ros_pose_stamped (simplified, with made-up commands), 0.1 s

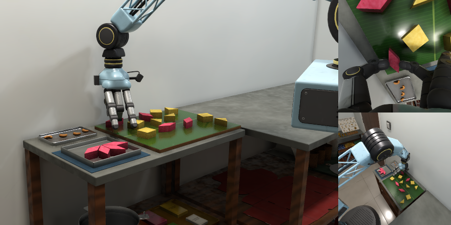R 794 -227 814, -3 3 -100, -72 69 4, 22, tips 0 -24 158, 30 120 161, 0 20 160, -30 122 159. Camera 99 906 1174, 39 -89 -24, -91 -41 2
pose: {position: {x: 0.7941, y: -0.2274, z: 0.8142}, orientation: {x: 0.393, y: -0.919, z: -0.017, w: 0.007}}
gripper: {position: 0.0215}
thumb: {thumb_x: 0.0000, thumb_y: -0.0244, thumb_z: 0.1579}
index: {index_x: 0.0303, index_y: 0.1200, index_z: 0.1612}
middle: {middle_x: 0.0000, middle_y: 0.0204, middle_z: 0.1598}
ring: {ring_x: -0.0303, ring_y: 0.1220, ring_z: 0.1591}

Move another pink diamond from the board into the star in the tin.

pose: {position: {x: 0.7942, y: -0.2274, z: 0.8181}, orientation: {x: 0.393, y: -0.919, z: -0.017, w: 0.007}}
gripper: {position: 0.0065}
thumb: {thumb_x: 0.0000, thumb_y: -0.0203, thumb_z: 0.1561}
index: {index_x: 0.0303, index_y: 0.1159, index_z: 0.1643}
middle: {middle_x: 0.0000, middle_y: 0.0144, middle_z: 0.1578}
ring: {ring_x: -0.0303, ring_y: 0.1140, ring_z: 0.1651}
